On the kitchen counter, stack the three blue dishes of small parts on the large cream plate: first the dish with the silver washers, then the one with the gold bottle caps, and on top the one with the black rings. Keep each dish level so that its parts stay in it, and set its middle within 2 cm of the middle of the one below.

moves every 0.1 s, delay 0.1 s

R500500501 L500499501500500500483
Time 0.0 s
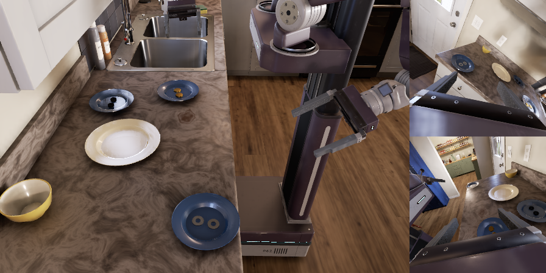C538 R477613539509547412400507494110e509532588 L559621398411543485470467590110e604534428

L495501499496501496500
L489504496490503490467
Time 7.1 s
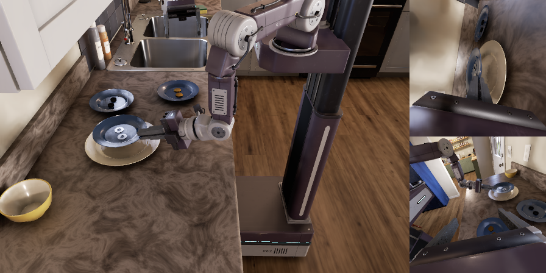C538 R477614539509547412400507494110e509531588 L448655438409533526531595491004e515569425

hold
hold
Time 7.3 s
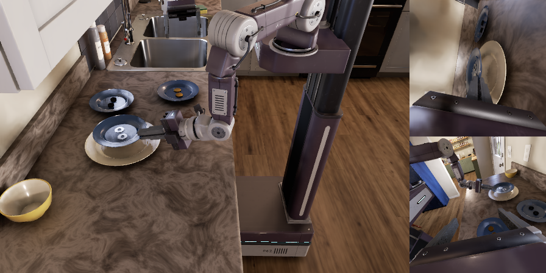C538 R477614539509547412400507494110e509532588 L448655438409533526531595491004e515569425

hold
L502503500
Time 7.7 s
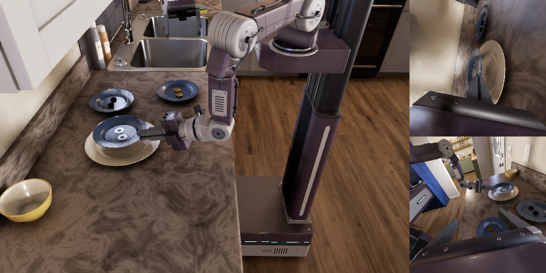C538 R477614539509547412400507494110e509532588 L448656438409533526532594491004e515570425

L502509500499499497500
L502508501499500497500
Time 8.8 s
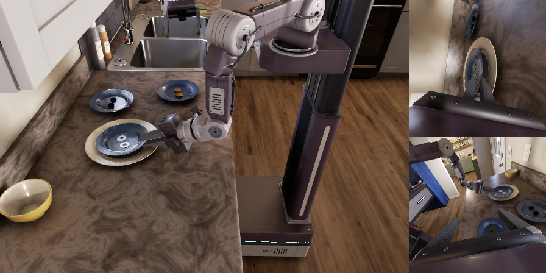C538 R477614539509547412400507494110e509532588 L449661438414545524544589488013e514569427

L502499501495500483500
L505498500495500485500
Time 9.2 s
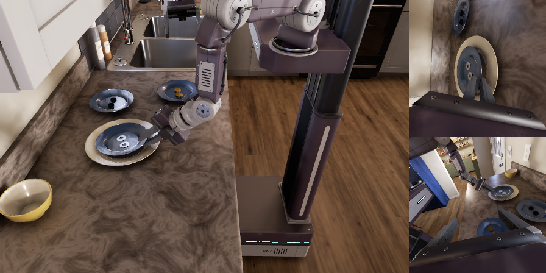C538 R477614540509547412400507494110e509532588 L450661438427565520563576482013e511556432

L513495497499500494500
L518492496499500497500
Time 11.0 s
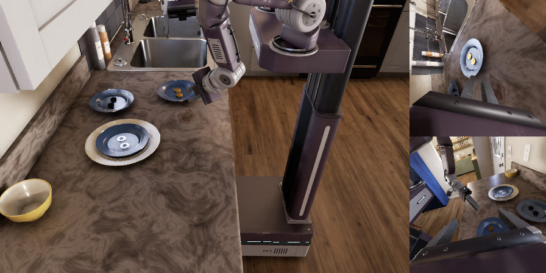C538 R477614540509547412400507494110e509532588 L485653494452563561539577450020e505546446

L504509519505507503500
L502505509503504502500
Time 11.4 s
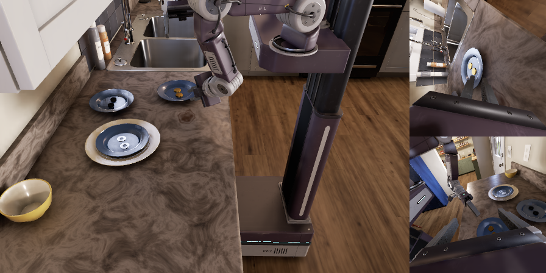C538 R477614540509547412400507494110e509532588 L486657501455557568532582452020e502556448

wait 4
L501500500
hold
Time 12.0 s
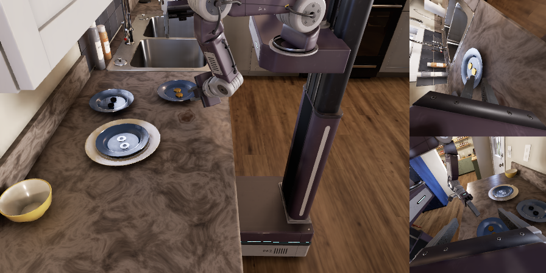C538 R477614540509547412400507494110e509532588 L486657501455557568532582452020e502556448

hold
hold
L499505501506500504500
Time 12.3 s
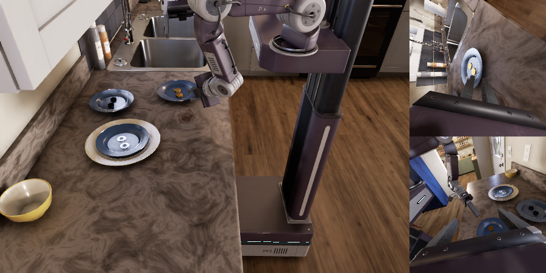C538 R477614540509547412400507494110e509532588 L486657501455557568532582452020e501557448

L498511504511500507500
L496513508512500508500
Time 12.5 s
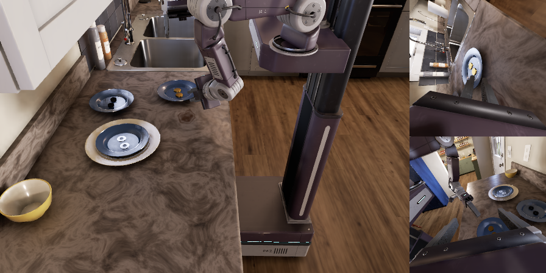C538 R477614540509547412400507494110e509532588 L485659502453552571529586457020e502560446

L493512511510500507500
L492509514507500505500
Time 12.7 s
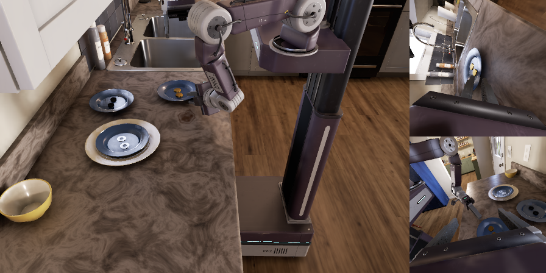C538 R477614539509547412400507494110e509532588 L484661504450543575524590464020e502569444

L492506516504499502500
L493503514502499501500
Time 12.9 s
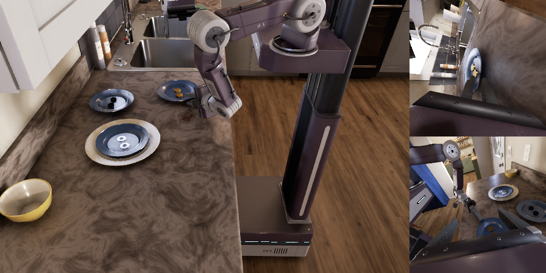C538 R477614539509547412400507494110e509532588 L482663507449538577521593468020e501576446

L494501511
L497500506
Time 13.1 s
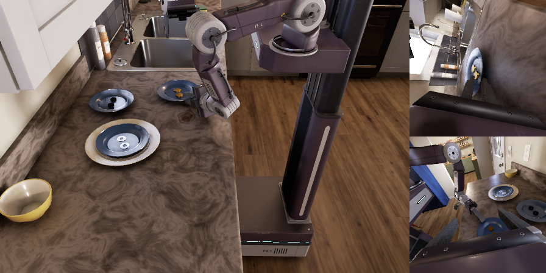C538 R477614540509547412400507494110e509532588 L480664510448537577520593470020e500578450

hold
hold
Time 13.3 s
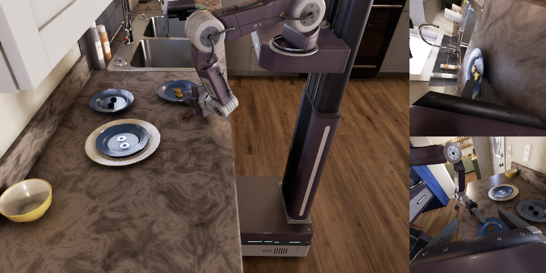C538 R477614540509547412400507494110e509532588 L479664511448537577521593469020e499578452

L501499500500500500480
hold
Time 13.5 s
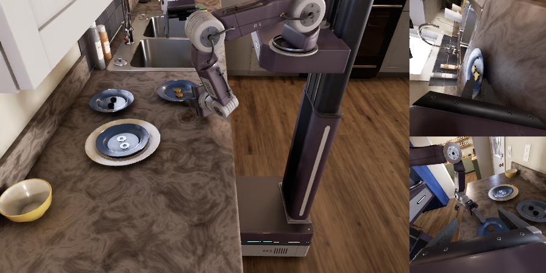C538 R477614540509547412400507494110e509532588 L479664510448537577521593470020e499578452

L501499500
hold
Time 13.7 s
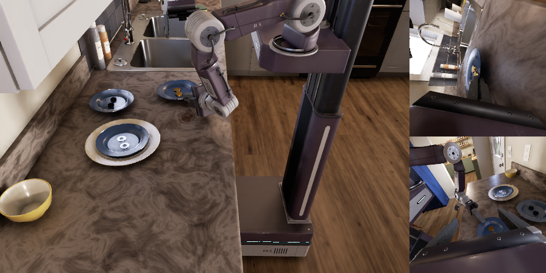C538 R477614540509547412400507494110e509532588 L479664511448537577521593469004e499578452

hold
hold
L500491498502500502500
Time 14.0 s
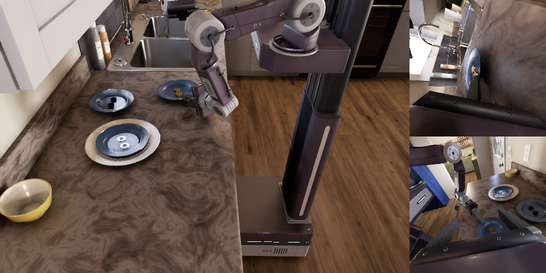C538 R477614540509547412400507494110e509532588 L479664511448537577521593469004e499578452

L498484494504498503500
L493480483504494503500
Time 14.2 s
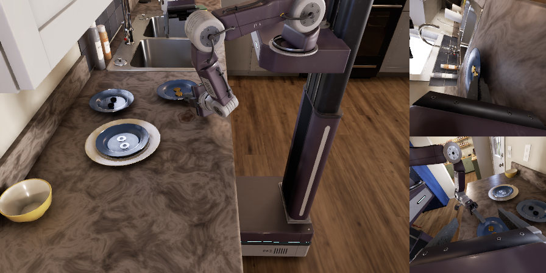C538 R477614540509547412400507494110e509532588 L479663510448536578520593470004e499577451

L489481471503490502500
L485484461502487501500
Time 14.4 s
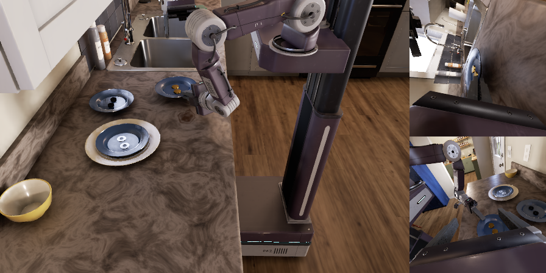C538 R477614540509547412400507494110e509532588 L478659507445533576519594473004e500576448

L481488455501485501500
L480492453500485501500
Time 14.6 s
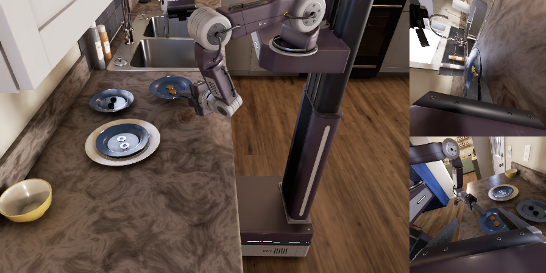C538 R477614540509547412400507494110e509532588 L475656499438532571521595476004e503573442

L479494452500485500500
L479496452500485500500
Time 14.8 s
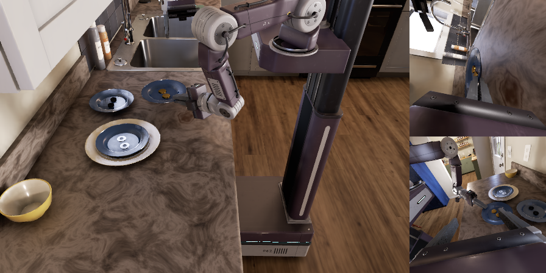C538 R477614540509547412400507494110e509532588 L470654489430532564524595478004e506571437

L480496453500484501500
L480497453500484501500
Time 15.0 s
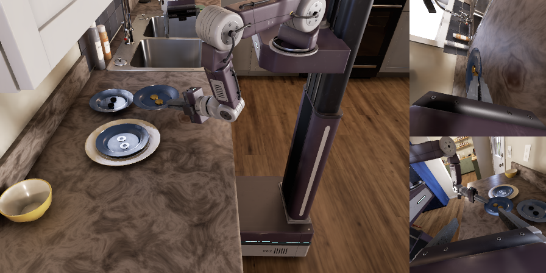C538 R477614540509547412400507494110e509532588 L466654479424533556526595481004e508569433

L480498452500485501500
L480499452501485501500
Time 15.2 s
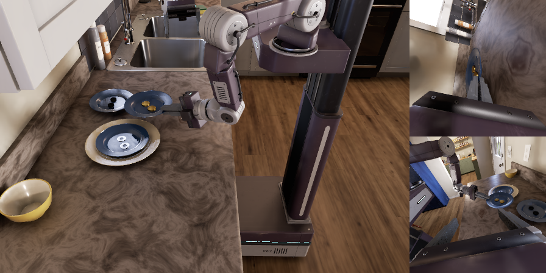C538 R477614540509547412400507494110e509532588 L461653468418532546528595484004e510568431

L480499453501484501500
L481499456500485501500
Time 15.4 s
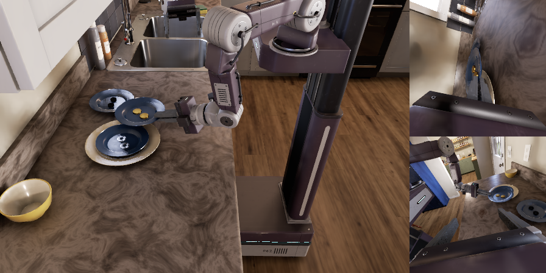C538 R477614540509547412400507494110e509532588 L457653458413532537530595488004e512568429

L483499460499487501500
L487499470500490501500
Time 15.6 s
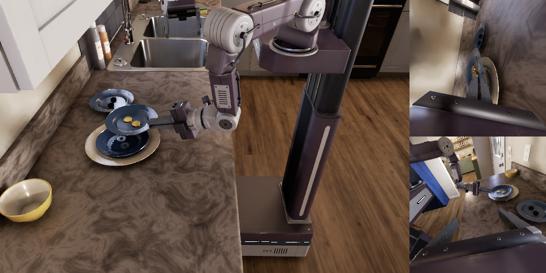C538 R477614539509547412400507494110e509532588 L453654448409532527531595491004e513568428

L492499481500493501500
L497499491
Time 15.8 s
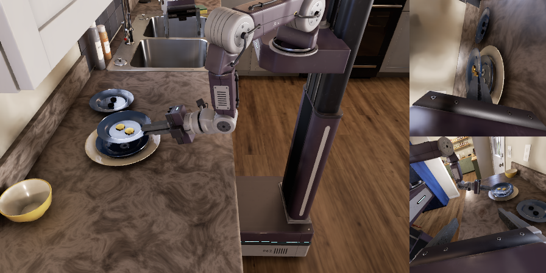C538 R477614539509547412400507494110e509532588 L450654441407532520531595493004e513568427

hold
hold
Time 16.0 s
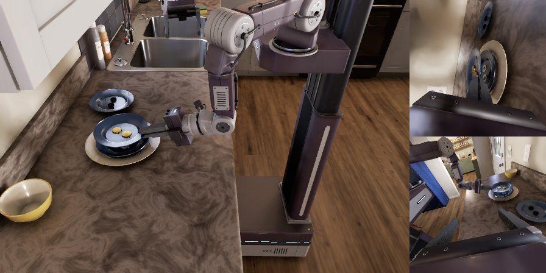C538 R477614539509547412400507494110e509532588 L449654439407532518531595494004e513568427

hold
hold
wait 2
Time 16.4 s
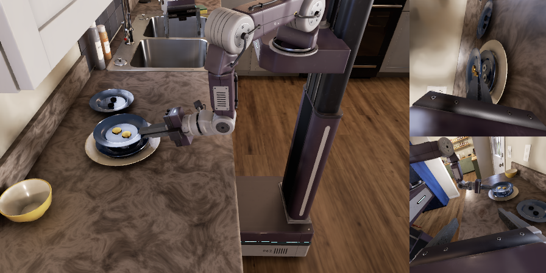C538 R477614539509547412400507494110e509532588 L449654439407532518531595494004e513568427

L501498501
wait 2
L500502503500500499500
L499506504500500497500
